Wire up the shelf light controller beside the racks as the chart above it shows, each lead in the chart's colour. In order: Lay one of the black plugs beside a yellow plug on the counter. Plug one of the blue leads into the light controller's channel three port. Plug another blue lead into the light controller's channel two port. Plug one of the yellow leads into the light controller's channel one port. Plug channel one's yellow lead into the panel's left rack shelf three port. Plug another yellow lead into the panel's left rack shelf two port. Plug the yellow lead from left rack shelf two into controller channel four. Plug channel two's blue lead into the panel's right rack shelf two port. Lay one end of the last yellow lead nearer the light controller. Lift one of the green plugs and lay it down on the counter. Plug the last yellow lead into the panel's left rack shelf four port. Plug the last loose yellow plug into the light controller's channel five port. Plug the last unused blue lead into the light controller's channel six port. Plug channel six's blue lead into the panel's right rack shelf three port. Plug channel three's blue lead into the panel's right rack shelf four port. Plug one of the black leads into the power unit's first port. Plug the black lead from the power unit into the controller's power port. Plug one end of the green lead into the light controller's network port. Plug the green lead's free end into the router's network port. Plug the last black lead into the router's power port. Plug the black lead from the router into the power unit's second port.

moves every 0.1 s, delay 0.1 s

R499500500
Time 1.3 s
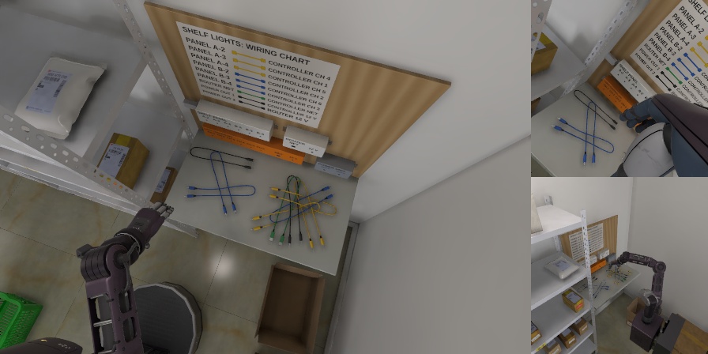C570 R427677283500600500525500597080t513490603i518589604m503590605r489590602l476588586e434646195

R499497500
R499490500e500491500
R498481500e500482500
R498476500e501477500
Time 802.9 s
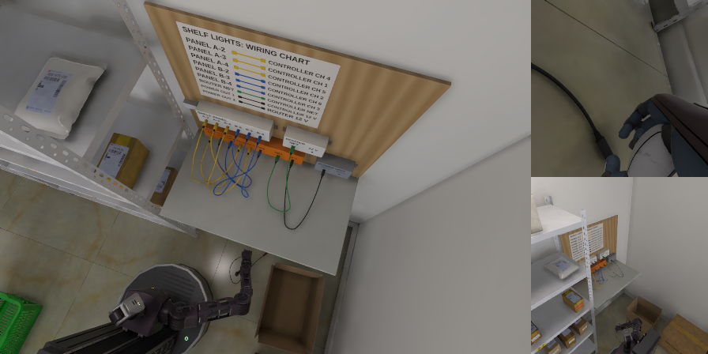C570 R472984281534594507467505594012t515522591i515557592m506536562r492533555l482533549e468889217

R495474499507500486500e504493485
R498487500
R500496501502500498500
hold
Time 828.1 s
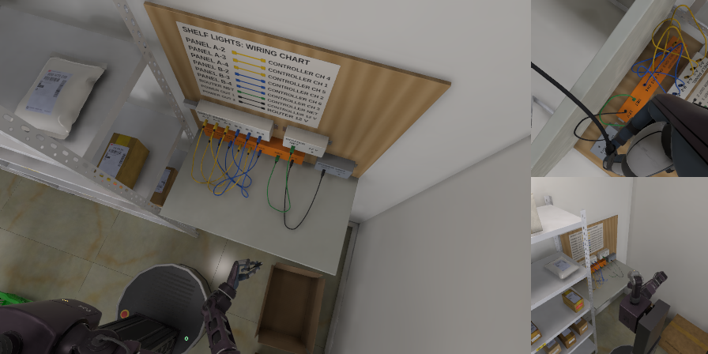C570 R489761260594520526472508596001t511528605i514548607m505537555r492535549l482534545e471696187

hold
hold
hold
hold
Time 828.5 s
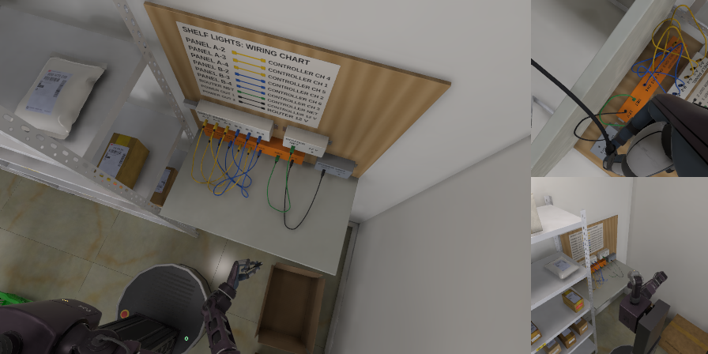C570 R489761260594520526472508596001t511528605i514548607m505537555r492535549l482534545e471696187

hold
hold
hold
hold
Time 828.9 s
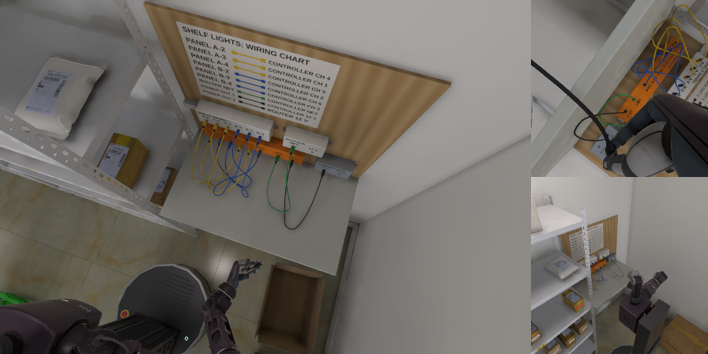C570 R489761260594520526472508596001t511528605i514548607m505537555r492535549l482534545e471696187

hold
hold
hold
hold
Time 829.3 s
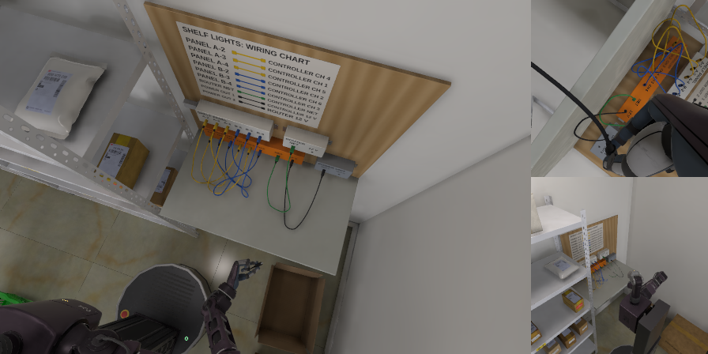C570 R489761260594520526472508596001t511528605i514548607m505537555r492535549l482534545e471696187

hold
hold
hold
hold
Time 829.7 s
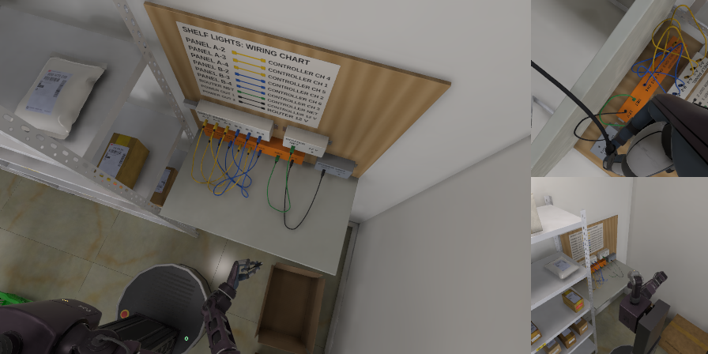C570 R489761260594520526472508596001t511528605i514548607m505537555r492535549l482534545e471696187

hold
hold
hold
hold
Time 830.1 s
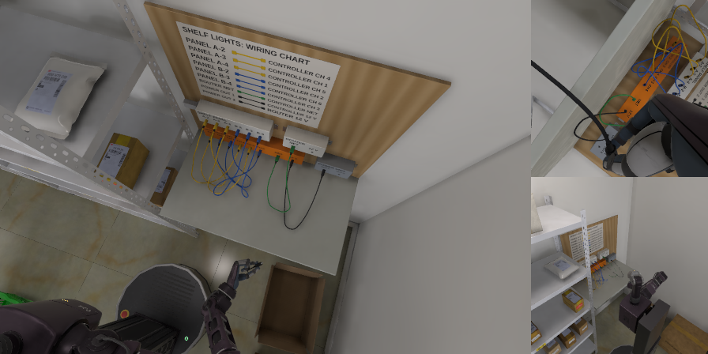C570 R489761260594520526472508596001t511528605i514548607m505537555r492535549l482534545e471696187

hold
hold
hold
hold
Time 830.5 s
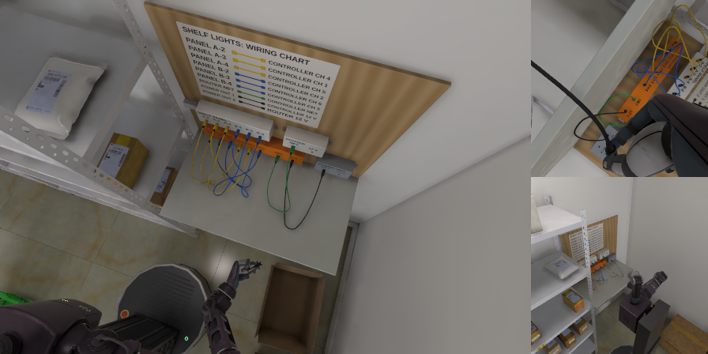C570 R489761260594520526472508596001t511528605i514548607m505537555r492535549l482534545e471696187

hold
hold
hold
hold
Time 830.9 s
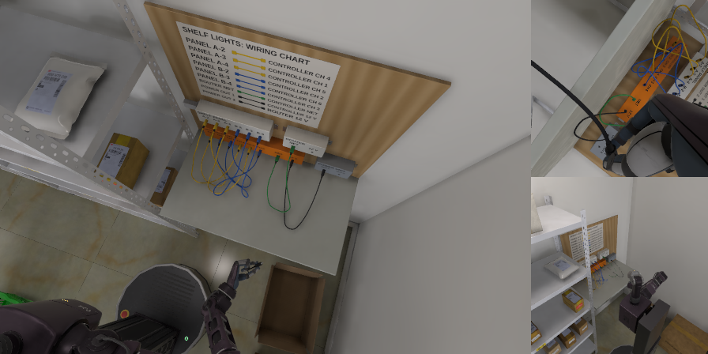C570 R489761260594520526472508596001t511528605i514548607m505537555r492535549l482534545e471696187

hold
hold
hold
hold
hold
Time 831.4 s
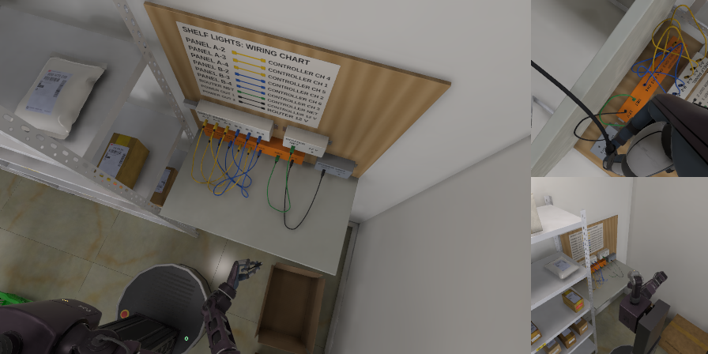C570 R489761260594520526472508596001t511528605i514548607m505537555r492535549l482534545e471696187

hold
R502491499501501499500
R507480498501502497500
R513465496502504495500
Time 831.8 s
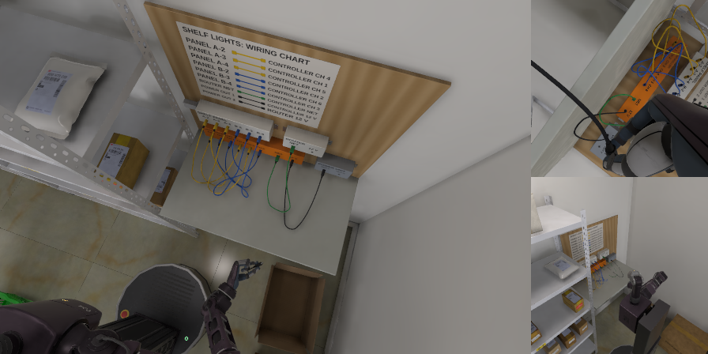C570 R490760259595520526472507596001t511528605i514548607m505537555r492535549l482534545e471696186

R517455495503505494500
R519449495504505493500e494472480
R520448495503504493500t501511497i502489497e491473479
R521447495503503493500t501512496i502487496m500500499r500501499l500500499e489473478
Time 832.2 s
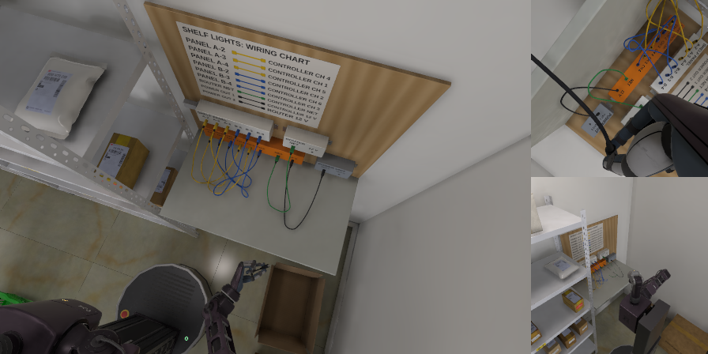C570 R496744257597512521478506597001t511528605i514548607m505537555r492535549l482534545e469686181

R520448495503502494500t501513495i502486495l500501499e487476478
R520447495503502494500t502515495i501485495m500501498r500501498e486476478
R520448495502502495500t503516494i502484494l500501499
R520447495502501495500t504517494i503482493
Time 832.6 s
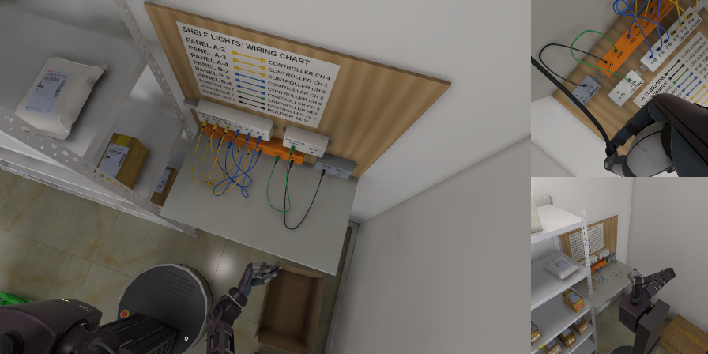C570 R505723255598503517482504598001t510529605i514547607m505537554r492536548l482535544e464677172

R519447496502500496500m500500499l500500499
R517446496502500497500
R516445496502500498500t504515495i503484494
R513445496t504516495i503483494
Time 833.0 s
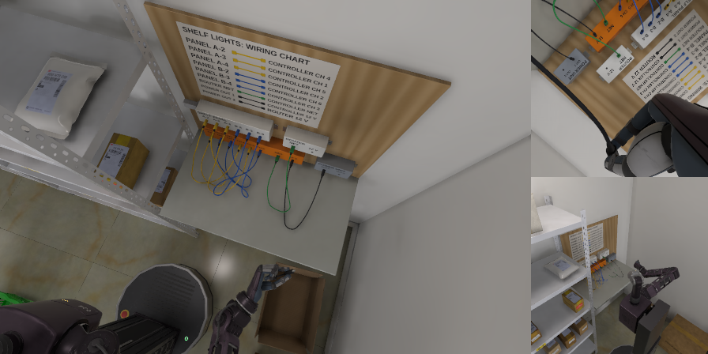C570 R513701252599497516484502599001t510529604i513547606m505538553r492536548l482535543e458668166

R510443497501498499500
R507443498501497499500
R504443498502496499500t504516495i502485495
R502444498502495500500t505517494i503484494
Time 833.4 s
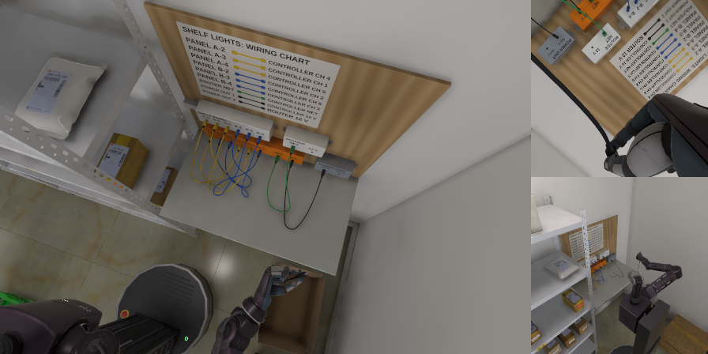C570 R517679251598496518482501598001t510528605i514546606m505538553r492536547l482535543e451659162

R500443499502494500500t505516495i503486495
R498443499502493500500t504514496i500488496
R497443500502493500500t505512496
R497443501501492500500t506513496i498486495
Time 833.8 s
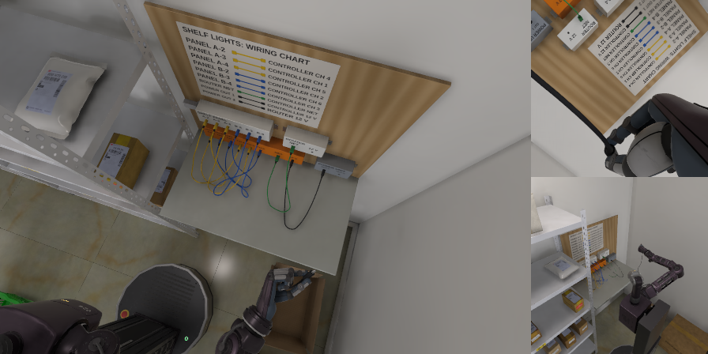C570 R518657250597496526474498597000t509530604i518546607m505538553r492536547l482535543e445651161

R497444504501492500500t506512497i501487496
R497446513501492500500t504514496
R497451523501492500500t503516495i502486495
R497462536500493499500t502518494i502485495
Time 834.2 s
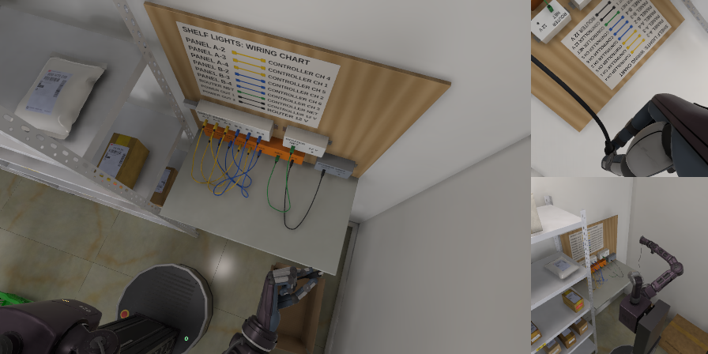C570 R517634252593496536464497593002t513527605i513547606m505538553r492536547l482535543e442644165

R497474546499493498500i503484494
R498488553497495496500
R499497556495496495500
R498503558494497493500
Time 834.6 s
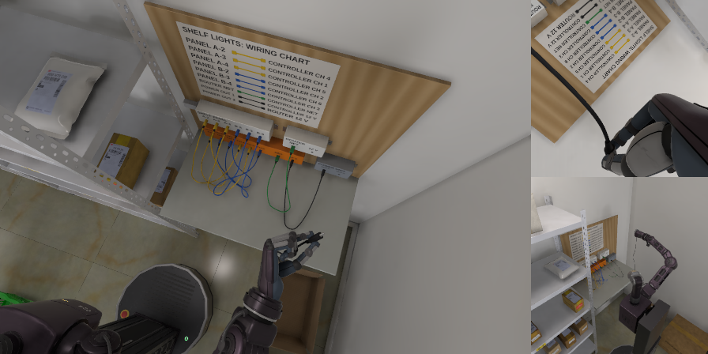C570 R517622269590495544456499590001t512528605i515547607m505538553r492536547l482535543e447638179

R498505555493497492500
R498505543495498493500
R498503528496499495500
R498501512
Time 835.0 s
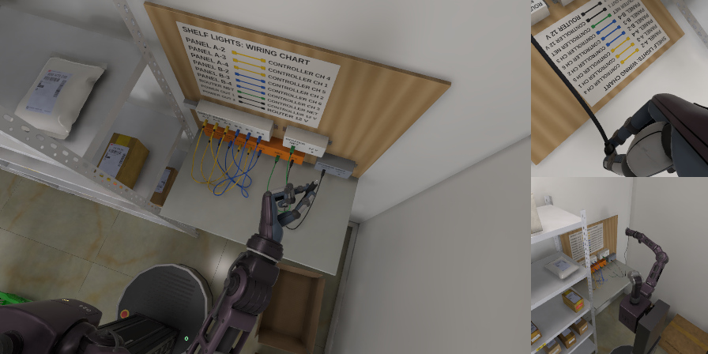C570 R517624290587492548453511588001t511529605i516547607m505538553r492536547l482535543e451635196

Rt504513496i499487496
Rt504509498i499490497
Rm500500501r500500501l500500501
Rt503510497i501490497m500500502
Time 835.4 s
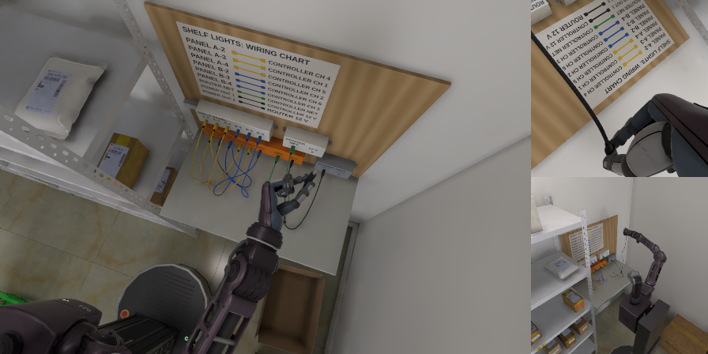C570 R517624293587491548453514587002t512528605i514547607m505538553r492536547l482535543e452635199

hold
hold
R497499500
hold
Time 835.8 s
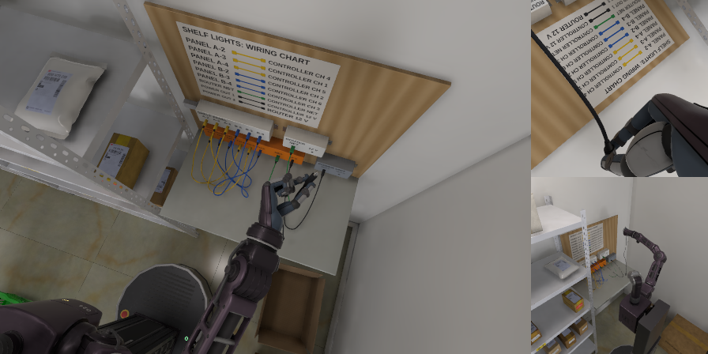C570 R517624293587491548453514587002t513527605i514547606m505538555r492536548l481535544e452635199

Rt500511497m500499501r500499501l501499501
hold
hold
hold
